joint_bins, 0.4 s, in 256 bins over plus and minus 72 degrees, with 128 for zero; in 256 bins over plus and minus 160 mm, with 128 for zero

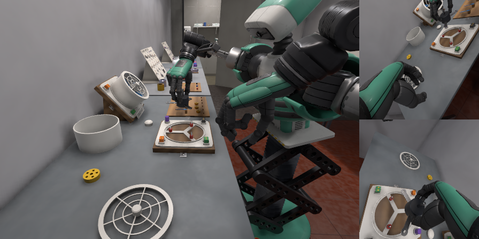R joints 118 41 -86 118 90 -64 31, 446 13 1018, 0 1 -100, 63 78 1, 40, tips 15 19 125, 24 74 126, 7 73 125, -10 43 56, -22 42 51. L joints 109 108 -67 125 116 -80 -13, 366 357 1048, 0 -1 -100, -82 58 0, 24, tips 15 -27 124, 24 -67 125, 6 -66 125, -10 -41 66, -21 -39 60. Torso joints 180. Camera 523 656 1237, -9 -90 -43, -99 11 -1

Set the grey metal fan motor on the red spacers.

118 126 120 133 109 135 137 65 128 126 128 128 129 129 128 129 129 128 128 128 128 128 128 128 128 128 128 128 128 128 65 128 128 128 128 128 128 128 128 128 128 128 128 128 128 128 128
